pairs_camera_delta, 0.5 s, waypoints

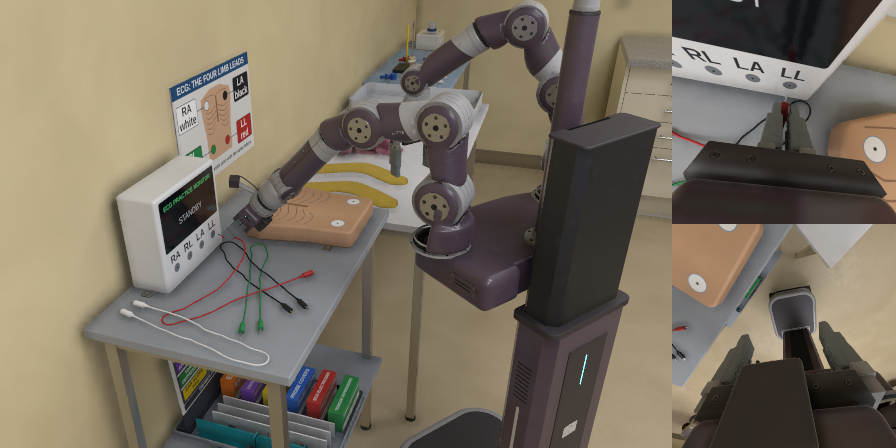R 193 -146 1561, 1 88 47, 84 -27 48, 94. L -265 22 1539, -67 52 53, 32 -45 84, 11. Base. Camera 805, -1 -88 -47

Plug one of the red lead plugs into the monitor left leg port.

R: position x=+0 y=+0 z=+0 | L: position x=-12 y=-2 z=+8 rotation rx=-0.5 ry=+0.6 rz=+0.1 grip=-11 | base forward=+0 left=+0 turn_left=+0.0
